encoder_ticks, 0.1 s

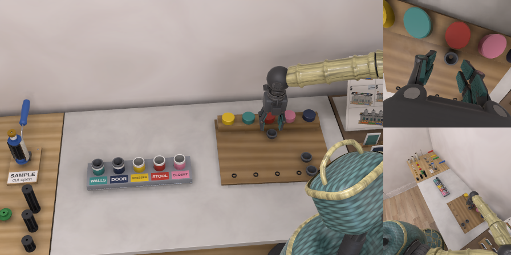R joints 136 55 33 110 -71 -66 -107, 681 -381 89, 0 1 -100, -57 -82 -1, 58. Torso joints 550. Base. Camera -207 633 1551, 54 -39 -75, -59 -81 0
3590,2671,2420,3302,1241,1298,834,58,550,0,0,2048

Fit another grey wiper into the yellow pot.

3584,2682,2409,3305,1227,1308,811,58,550,0,0,2048
